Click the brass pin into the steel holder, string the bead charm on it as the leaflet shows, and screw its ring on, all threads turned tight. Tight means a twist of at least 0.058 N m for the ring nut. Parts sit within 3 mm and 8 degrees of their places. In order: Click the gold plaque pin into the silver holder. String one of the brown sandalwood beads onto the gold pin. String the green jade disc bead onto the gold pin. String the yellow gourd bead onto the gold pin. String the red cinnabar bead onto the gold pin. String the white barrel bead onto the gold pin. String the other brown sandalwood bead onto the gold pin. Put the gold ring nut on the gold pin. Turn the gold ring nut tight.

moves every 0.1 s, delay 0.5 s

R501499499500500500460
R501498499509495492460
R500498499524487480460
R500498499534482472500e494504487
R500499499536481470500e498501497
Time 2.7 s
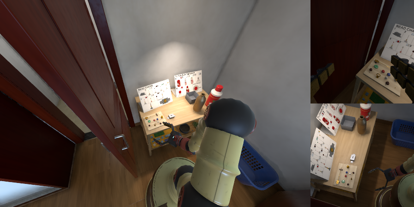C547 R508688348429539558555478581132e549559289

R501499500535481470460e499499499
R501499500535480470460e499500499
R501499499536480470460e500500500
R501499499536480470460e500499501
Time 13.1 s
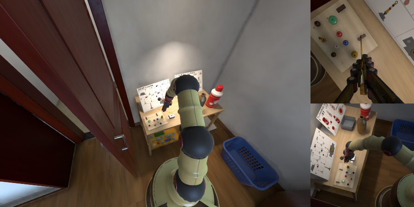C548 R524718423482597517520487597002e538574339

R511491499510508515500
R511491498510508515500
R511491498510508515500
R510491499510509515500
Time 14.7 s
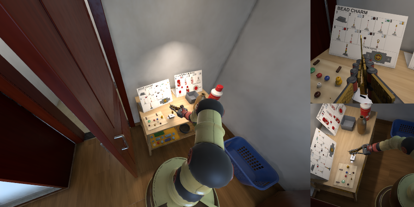C548 R543705424445532577578487561002e561593321

R503513498504503507500e506523515
R500514498e505515515
R499508499
hold
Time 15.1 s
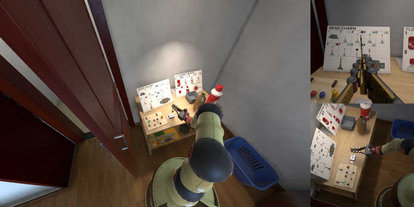C548 R548703424451510587587496550002e564602323

hold
R499497498500501500500
hold
hold
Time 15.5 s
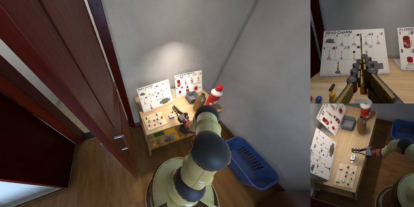C548 R549710424453504588588500547002e566609327

hold
R500498499
R500503499500499500500
R499511499500497500500
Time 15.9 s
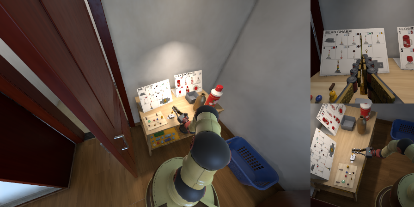C548 R548709424454504589589500546002e566609327

R498516498500497500500
R499516498500498500500
R499513498500498499500
R499510498
R500506498500500500500
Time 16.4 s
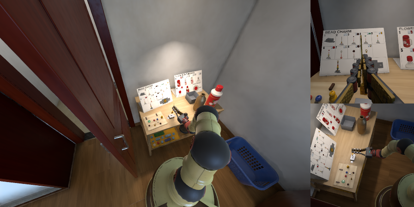C548 R549711424453504588588500547002e567611329

R500501499
hold
hold
hold
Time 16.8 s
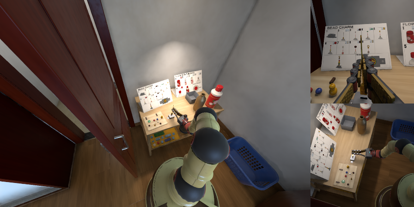C548 R548718424449504586586500551002e568617330

R499499499
R499501499501500500500
R499503500
R499504499
R499503499
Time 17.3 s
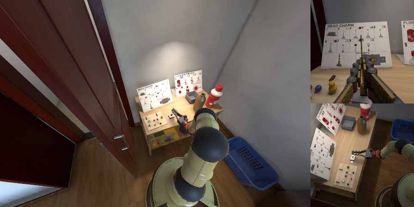C548 R548719424450504586586500550002e569618331

R499503499
R500503499
R500504499
R499503499
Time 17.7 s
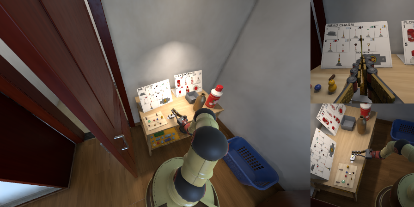C548 R548721424450503586586500551002e569620331

R499501499
hold
hold
R500502499
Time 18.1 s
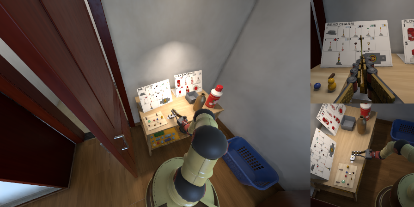C548 R548723424449503586586500551002e569622332

R500505499
R500508499
R499509499
R499508498
hold
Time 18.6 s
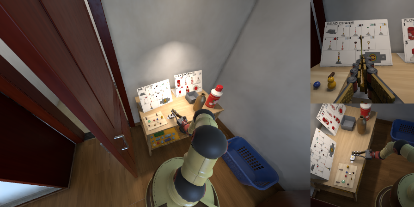C548 R548724424450503586586500550002e569623332

hold
R499500498
R499498498
R499497498
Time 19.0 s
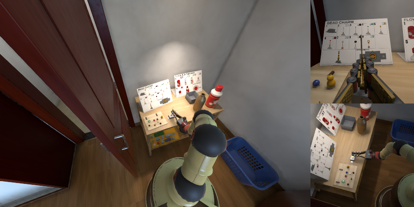C548 R548726425449502586586500551002e569626334

hold
R500497498
hold
hold
R500497498500500500525
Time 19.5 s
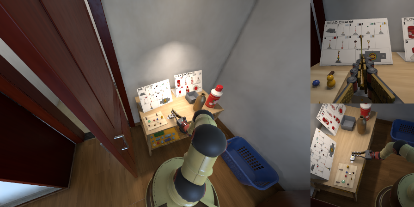C548 R548726424450503586586500550002e569625333

hold
hold
hold
hold
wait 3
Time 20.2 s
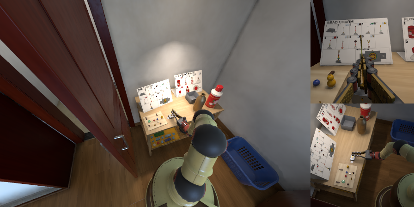C548 R548726424450503586586500550002e569624332

hold
hold
hold
R506496488
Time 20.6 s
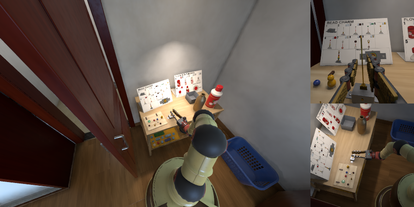C548 R548725424450503586586500550031e569624333

R509494477499500499500
R499495473493498496500
R484497477487496493500
R473498484484495492500
R468500488484495491500
R467501490483495491500
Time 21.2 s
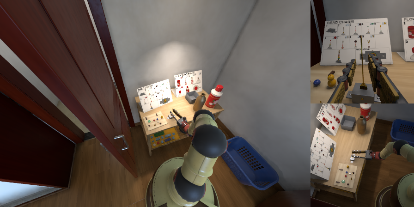C548 R550725421450504586586500550031e571622330

R468501490483495491500
R469500490483495491500
R469500490483495491500
R468499490483495491500
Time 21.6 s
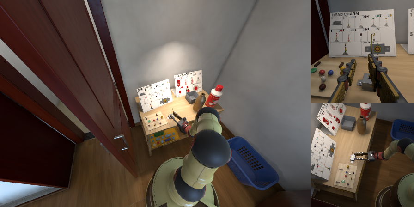C548 R543724413447524581584501554031e565606327

R468499490483495491500
R468499490483494491500
R468500490483494491500
R468500490483495491500
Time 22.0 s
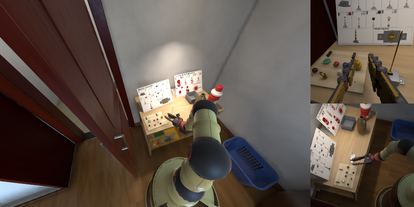C548 R529726409447550569581504559031e555592325

R468499490483495492500
R469499489483495492500
R469500489483495491500
R468500490483495491500
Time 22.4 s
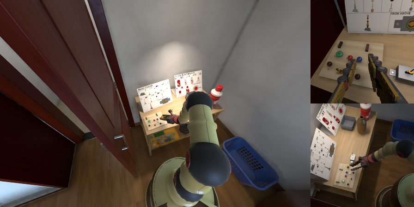C548 R516726405451571550577509563031e544581327

R468501490483495492500
R468501489483495492500
R471503488484495490500
R478509489488497487500
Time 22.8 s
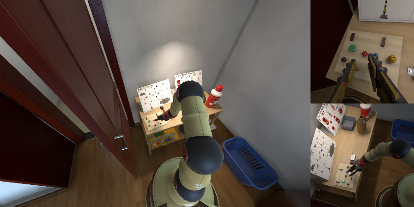C548 R504726401459587527574515565031e533572335

R486516492494498484500
R493518496500499484500
R498517499504500486500
R501513499504500490500
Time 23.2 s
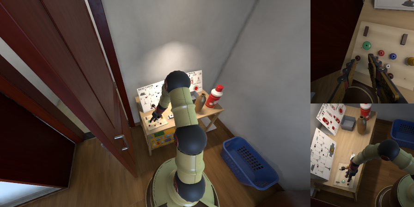C548 R490727396470595503572520566031e520570343

R502508499503500494500
R502503499502500497500
hold
hold
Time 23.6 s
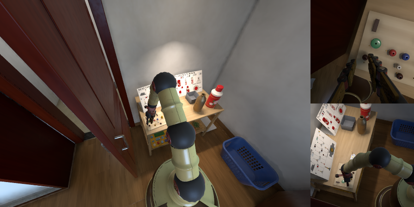C548 R485734394492600496574508567031e509575345

hold
hold
R500506500
R500514500
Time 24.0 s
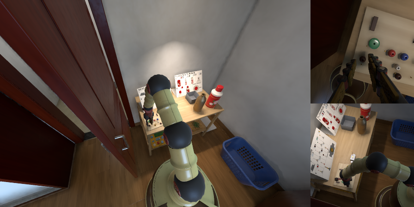C548 R486737394500600500574500567031e506577345

R500516499
R501512500
R501506500
hold
hold
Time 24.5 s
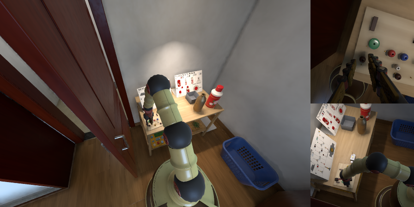C548 R485739395500600500574500567031e505579347

hold
R501499499500500500469
hold
hold
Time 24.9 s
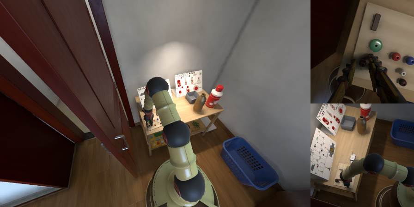C548 R485744394500600500574500567031e505582348

hold
hold
hold
hold
hold
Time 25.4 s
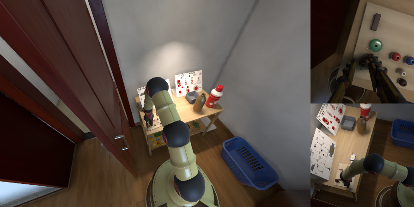C548 R485744394500600500574500567030e504582348

R501497499
R501490499
R502481500
R509470504500497500500
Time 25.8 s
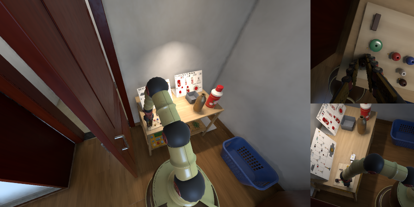C548 R485744394500600500574500567018e504582348

R518463508500494500500
R529463513500491500500
R537468516499488500500
R541471518499486500500
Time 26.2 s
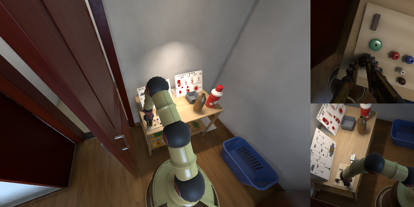C548 R486741394500600500574500567017e505579346

R541472519500486499500
R541471519500486499500
R541471518500486499500
R541471518500486499500
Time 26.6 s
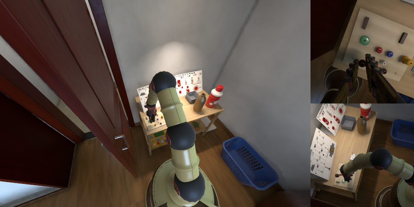C548 R496726400500600500565500576017e514570343

R541471518500485499500
R540470518500485499500
R540472517500486500500
R540474518500487500500
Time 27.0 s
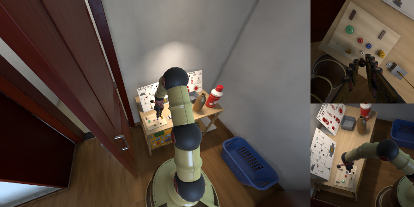C548 R513715408499600500547500588017e526565341

R540478518500489499500
R537488516500492499500
R532499513500495499500
R523504510501498499500
